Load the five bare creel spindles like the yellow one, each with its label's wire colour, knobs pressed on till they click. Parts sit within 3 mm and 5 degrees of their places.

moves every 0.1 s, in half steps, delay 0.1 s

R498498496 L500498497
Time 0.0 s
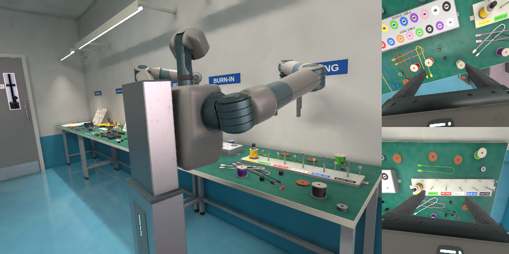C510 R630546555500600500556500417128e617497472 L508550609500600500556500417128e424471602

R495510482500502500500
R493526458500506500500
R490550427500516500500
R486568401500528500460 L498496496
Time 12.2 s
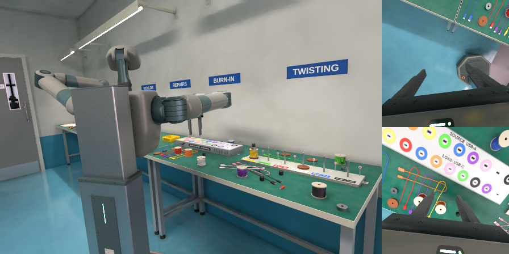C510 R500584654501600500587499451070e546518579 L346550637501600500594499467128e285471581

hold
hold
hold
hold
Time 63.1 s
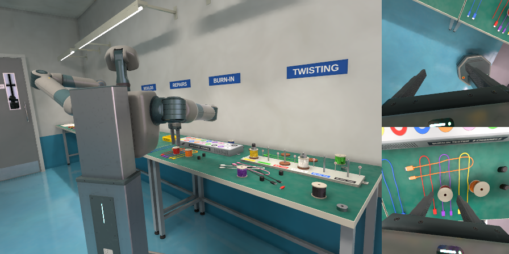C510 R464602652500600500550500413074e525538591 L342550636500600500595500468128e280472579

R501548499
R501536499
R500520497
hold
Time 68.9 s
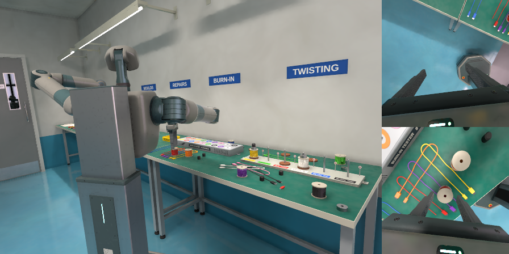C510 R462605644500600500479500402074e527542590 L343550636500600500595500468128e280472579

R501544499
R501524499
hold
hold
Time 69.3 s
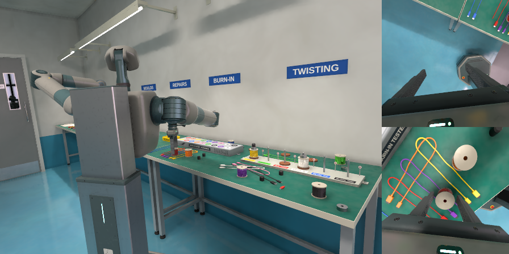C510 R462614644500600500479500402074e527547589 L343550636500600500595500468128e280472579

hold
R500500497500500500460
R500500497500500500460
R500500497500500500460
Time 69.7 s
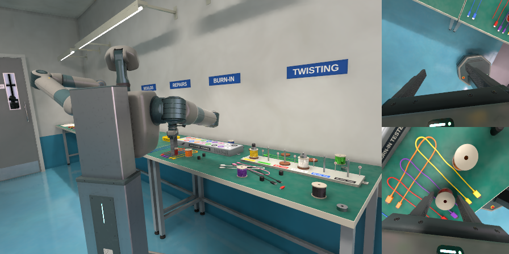C510 R462614644500600500479500402062e526547589 L343550636500600500595500468128e280472579

R501500496500500500490
R501500496500500500490
R503500497500500500490
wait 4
R501470499
R501440499
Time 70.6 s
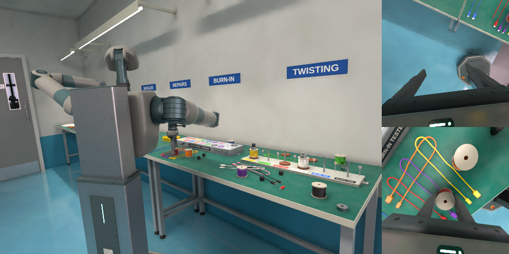C510 R462614644500600500479500402053e527547589 L342550636500600500595500468128e280472579

R503400497
R511374491
R533372477
R560382460500498500500
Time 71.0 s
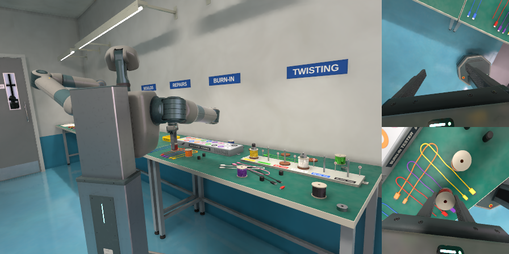C510 R462602644500600500479500402053e528540589 L343550636500600500595500468128e280472579

R591410445500496500500
R609438435500494500500
R621464428497492500500
R625480423497490500500
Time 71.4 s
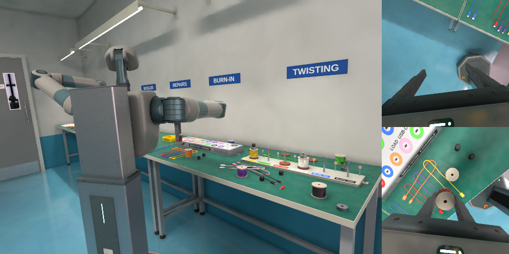C510 R474587637500600501480501402053e539532583 L343550636500600500595500468128e280472579

R628490423499488499500
R630496422500488500500
R630498422500488500500
R630498422500488500500
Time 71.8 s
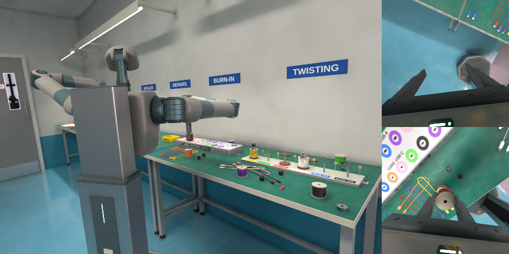C510 R494584625500600501487501401053e556531569 L343550636500600500595500468128e280472579

R630498422499486499500
R630498422499486499500
R630496422499484499500
R628496420499484499500
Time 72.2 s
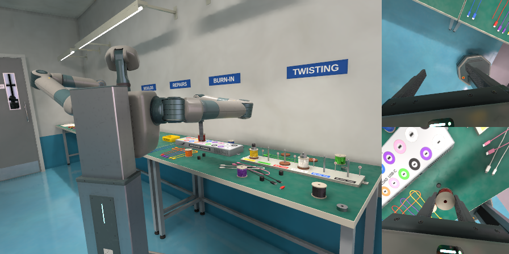C510 R514584613500600501494501400053e570531550 L343550636500600500595500468128e280472579

R628496420500484500500
R627498422500486500500
R628498423500486500500
R628496423499486499500
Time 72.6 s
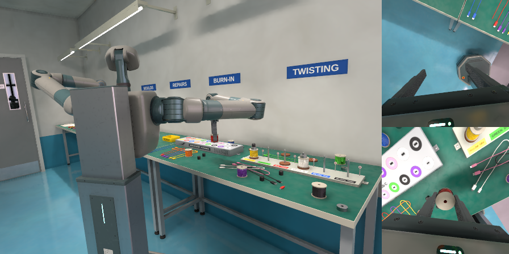C510 R535584601500600501503501400053e579530529 L343550636500600500595500468128e280472579

R628496423499484499500
R630496422499484499500
R628498420499484499500
R630496422500486500500
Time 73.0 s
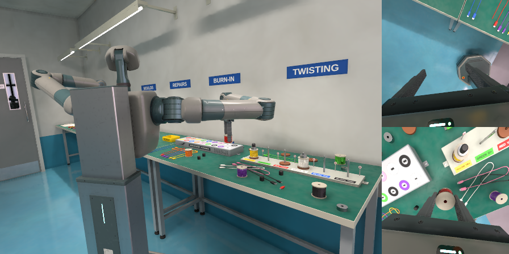C510 R555584590500600500511500401053e583529510 L343550636500600500595500468128e280472579

R627496422501486499500
R628496423501486499500
R627496422500486497500
R627496422499488499500
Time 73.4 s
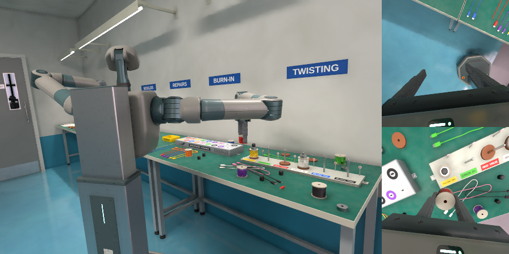C510 R576584577499600500519501402053e584527493 L343549636500600500595500468128e280472579

R625496423499488499500
R627496425499488499500
R628496423501490499500
R625498423501490499500
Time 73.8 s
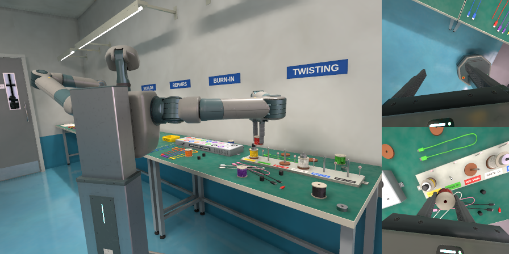C510 R596584566499600500526500403053e583525482 L343549636500600500595500468128e280472579

R623500423
R616504428
R593508443
R567510459
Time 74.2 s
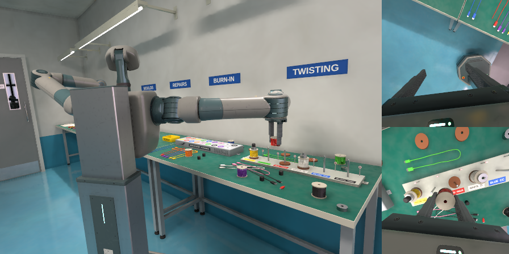C510 R616585554499600501530501405053e582523476 L343549636500600500595500468128e280472579

R538508475
hold
hold
hold
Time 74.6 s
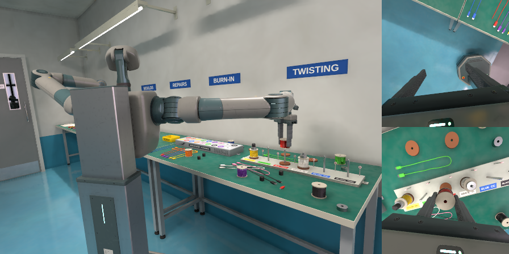C510 R625586549499600500530501405053e582523475 L343549636500600500595500468128e280472579

R499496499
hold
R499498499
R497506500
R497514500
R497522500
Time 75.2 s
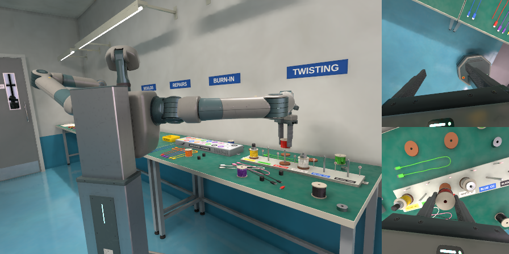C510 R625587549500600500530500405053e582523475 L343549636500600500595500468128e280472579

R497528500
R499544499
R497564497
R499580499
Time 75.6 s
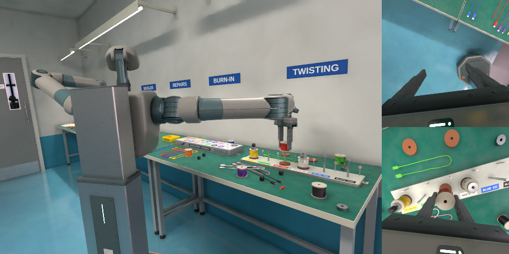C510 R625592549500600500530500405053e582524475 L343549636500600500595500468128e280472579

R499584499
R499572499
R500552497
R500530497
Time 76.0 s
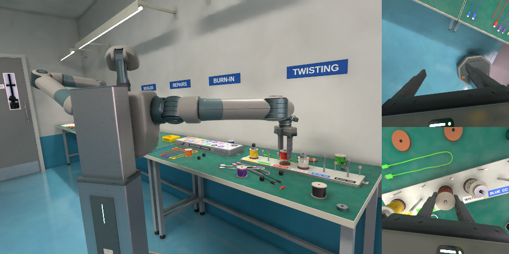C510 R625605549500600500530500405053e582526476 L343549636500600500595500468128e280472579

hold
hold
hold
R499500499499500499513
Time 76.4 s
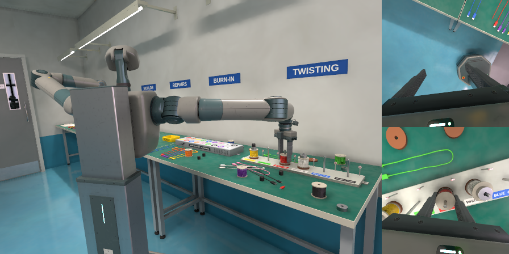C510 R625609549500600500530500405053e582527476 L343550636500600500595500469128e280472579

hold
hold
hold
R499492499
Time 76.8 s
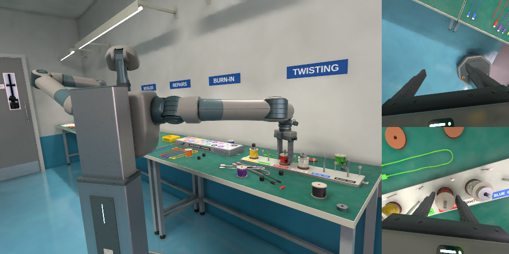C510 R625609549500600500530500405066e582527476 L343549636500600500595500468128e280472579

R499476499
R499454499
R499428499
R499408499
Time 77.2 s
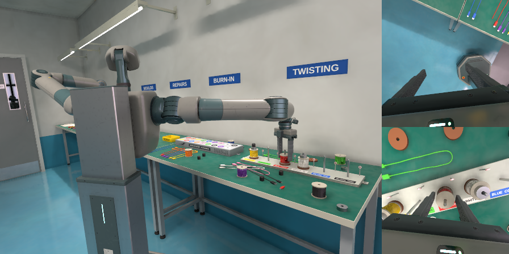C510 R625605549500600500530500405066e582526476 L343549636500600500595500468128e280472579

R499398499
R497400497
R497416497
R497434497
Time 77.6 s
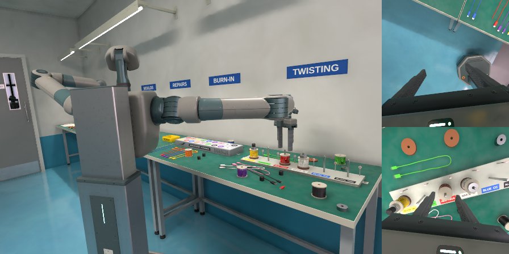C510 R625590549501600500530500405066e582524475 L343549636500600500595500468128e280472579

R499460499
hold
hold
hold
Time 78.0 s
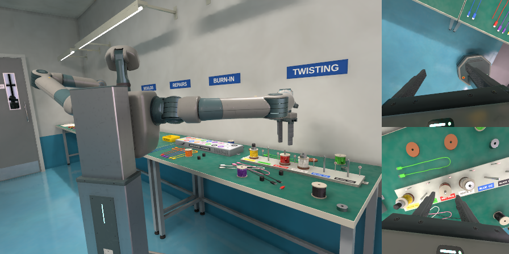C510 R625584549500600500530500405066e582523475 L343549636500600500595500468128e280472579

R497496497
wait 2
B506503505
B518509513
B531515523
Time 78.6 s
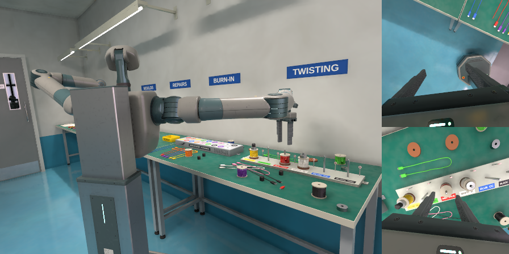C510 R625583551500600500531500405066e582523477 L342549636500600500595500469128e280472580

B541520530
R496498510 B548525536
B553528540
B555529542
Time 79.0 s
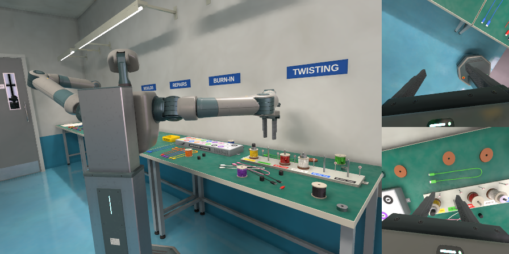C510 R615584592500600500540500408066e581523509 L325550650500600500598500479128e271472586

B554528541
B550526538
B543522533
B533517526
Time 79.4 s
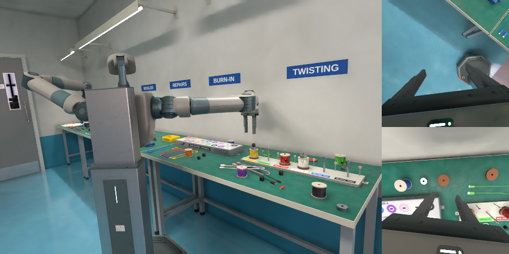C510 R600584636500600500549499413066e574523555 L306550662500600500599500489128e256472593

B521511517
B509504507
hold
hold
